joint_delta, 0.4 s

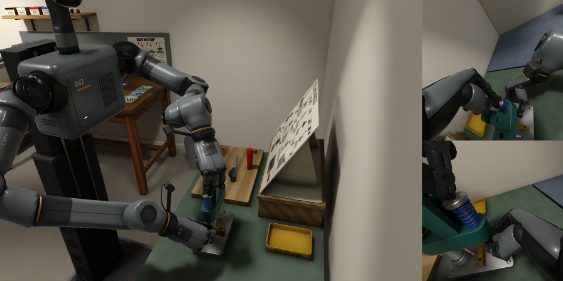R joints 33 68 -70 106 21 -15 121, 573 -144 79, 5 76 -64, 95 -24 -21, 3, tips 16 33 123, 25 59 125, 6 45 63, -14 43 56. L joints 62 23 -60 95 46 -68 34, 576 -133 219, 0 -1 -100, -71 71 -1, 0, tips 12 -49 120, 23 -42 122, 6 -46 62, -14 -44 55. Torso joints 709. Base. Camera 865 -737 742, -36 80 -48, 92 39 -4

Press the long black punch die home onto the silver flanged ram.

R494496504494496504499497t507525490i498475489m500500500r500500500 L499500498499499501500500t507484493i499517490m500501503r500501503
